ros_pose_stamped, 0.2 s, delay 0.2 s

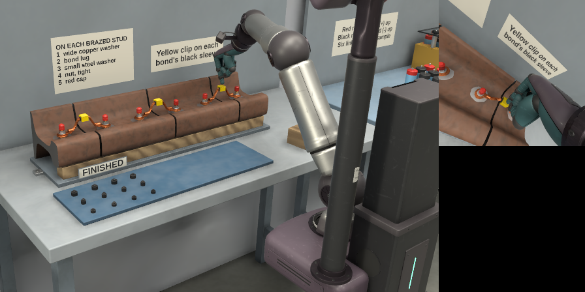R 681 -119 960, 0 0 -100, 100 0 0, 0, tips 21 44 81, 17 47 124, 6 44 74, -10 40 66, -22 39 60. Base. Camera -711 1003 1539, 71 -57 -41, -61 -79 4
pose: {position: {x: 0.6811, y: -0.1191, z: 0.9598}, orientation: {x: -0.706, y: -0.708, z: 0.000, w: 0.001}}
gripper: {position: 0.0000}
thumb: {thumb_x: 0.0211, thumb_y: 0.0438, thumb_z: 0.0805}
index: {index_x: 0.0173, index_y: 0.0472, index_z: 0.1243}
middle: {middle_x: 0.0062, middle_y: 0.0437, middle_z: 0.0743}
ring: {ring_x: -0.0099, ring_y: 0.0398, ring_z: 0.0664}
little: {little_x: -0.0223, little_y: 0.0390, little_z: 0.0600}
base: {forward: 0.0000, left: 0.0000, turn_left: 0.000}

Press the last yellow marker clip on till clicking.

pose: {position: {x: 0.6782, y: -0.1196, z: 0.9440}, orientation: {x: -0.706, y: -0.708, z: 0.000, w: 0.001}}
thumb: {thumb_x: 0.0215, thumb_y: 0.0438, thumb_z: 0.0803}
index: {index_x: 0.0169, index_y: 0.0481, index_z: 0.1249}
middle: {middle_x: 0.0062, middle_y: 0.0437, middle_z: 0.0742}
ring: {ring_x: -0.0099, ring_y: 0.0400, ring_z: 0.0665}
little: {little_x: -0.0222, little_y: 0.0386, little_z: 0.0604}
base: {forward: -0.0001, left: 0.0000, turn_left: 0.000}
